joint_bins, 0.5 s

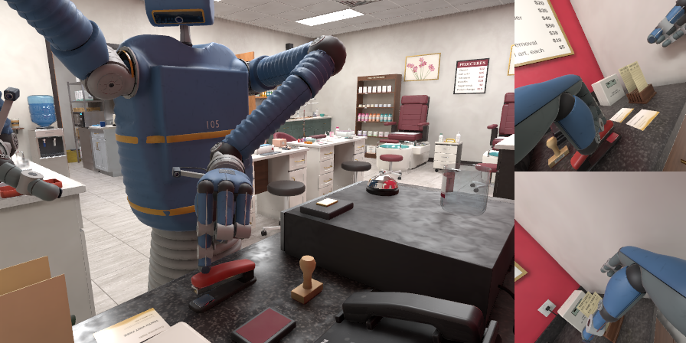R joints 143 41 -52 142 -39 97 72, 451 -646 242, 92 23 -30, 27 -96 10, 154, tips 26 -17 196, 37 167 199, 7 168 200, -22 168 194. L joints 97 -12 53 103 2 65 -45, 549 -353 80, 37 -45 -81, -70 44 -57, 0, tips 37 -70 129, 32 -75 198, 11 -70 120, -19 -64 107. Torso joints 337. Camera 988 -676 355, -68 70 -21, 72 69 -2

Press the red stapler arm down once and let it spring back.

128 128 128 128 128 128 128 255 128 128 128 128 128 128 128 128 128 128 128 128 166 145 152 163 159 130 117 0 128 128 128 127 123 130 128 128 128 128 128 128 128
